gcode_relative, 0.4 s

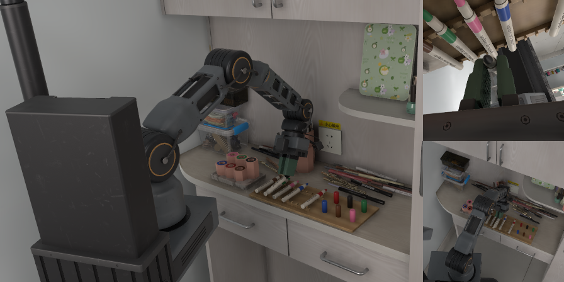R 486 -202 82, -48 11 -87, -48 -86 15, 12. Base. Camera -865 -592 776, 84 39 -38, 37 -92 -11

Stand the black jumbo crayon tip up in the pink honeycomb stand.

G91 G1 X8.5 Y47.8 Z31.7 A-5.8 B-13.4 C-5.0 S0.0
